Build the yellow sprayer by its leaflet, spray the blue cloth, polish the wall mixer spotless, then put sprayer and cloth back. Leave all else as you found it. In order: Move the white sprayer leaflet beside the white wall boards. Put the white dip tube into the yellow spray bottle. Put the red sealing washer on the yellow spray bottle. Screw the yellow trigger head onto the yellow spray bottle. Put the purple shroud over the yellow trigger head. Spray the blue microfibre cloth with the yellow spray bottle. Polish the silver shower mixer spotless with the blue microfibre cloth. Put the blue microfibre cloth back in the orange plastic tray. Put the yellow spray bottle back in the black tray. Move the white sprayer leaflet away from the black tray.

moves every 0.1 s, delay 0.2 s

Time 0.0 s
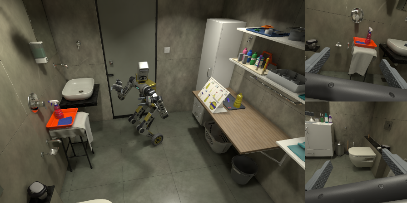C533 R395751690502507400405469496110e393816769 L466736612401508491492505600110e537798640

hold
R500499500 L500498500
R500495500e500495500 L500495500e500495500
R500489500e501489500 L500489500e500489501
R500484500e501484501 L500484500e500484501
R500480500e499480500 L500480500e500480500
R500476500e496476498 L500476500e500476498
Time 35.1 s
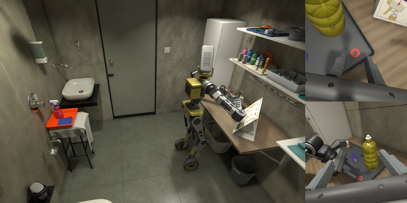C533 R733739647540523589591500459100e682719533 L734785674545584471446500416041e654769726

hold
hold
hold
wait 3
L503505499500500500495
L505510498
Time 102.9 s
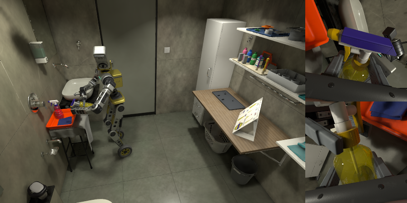C533 R302781652508565424425554538060e305761763 L290769653474523594546417533052e370735581

hold
hold
L500500497
L500501490499499500500
R499497501499500500500 L502500481
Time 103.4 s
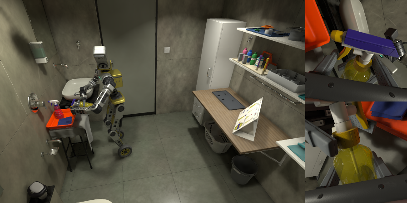C533 R302780652509565424425554537060e304761763 L290770653474523594546418533076e370735581

R498492502498500502500 L507496473
R495484505496500504500 L508494469499499500500
R491474507493499507500 L506494469497498500500
R487467510490499509500 L500498474494497500500
R486462512488499511500 L493503482491495499500
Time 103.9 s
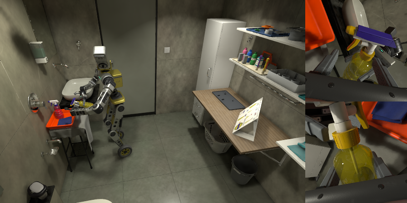C533 R301776653506561421422552535060e304760767 L292768640472525593545418536076e376732577

R485459513488498512500 L487508489488493498500
R485458512488498512500 L484510493485491498500
R485458512487499512500 L482512495484491499500
R486458512487499512500 L481512495484491499500
R486458513488499511500e495476523 L481511495484491498500
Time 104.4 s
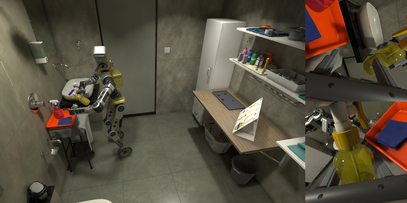C533 R293755659497543410411540522060e302752779 L287771632462544581537427557076e375726575

R485458513488498512500e494473523 L482511494484491498500
R485458513487498512500e496473522 L482511494485491498500
R485458513487499512500e497474521 L482511494485490499500
R486458513488499512500e496470519 L482510493484490499500e474469506
R487457514488498512500e496467518 L483510493484491498500e469464510
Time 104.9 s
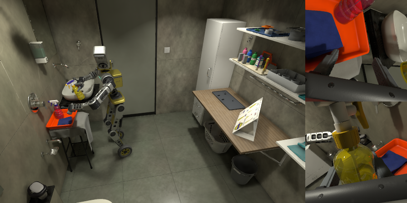C533 R285733666492519402403523512060e300738790 L277777630452566558524446581076e366716576

R487459513488499512500e499473515 L482509493484491498500e466464516
R487464512489500511500e504493507 L483510493484490498500e467471519
R490471510491499508500e507511501 L483509493485490498500e472483519
R494480507493499505500e506515497 L483509492485490498500e477496518
R497488503496500503500e503510497 L482510492484491498500e478502518
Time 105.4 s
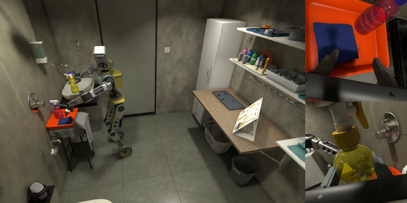C533 R278712673492497400400504507060e301730796 L267783626447580528508472596076e350700584

R499495501498500502500e501504498 L482511493485491499500e477505520
Re500501500 L482514494488492499500
L483518495491495499500
L486518497495497500500
L490514498
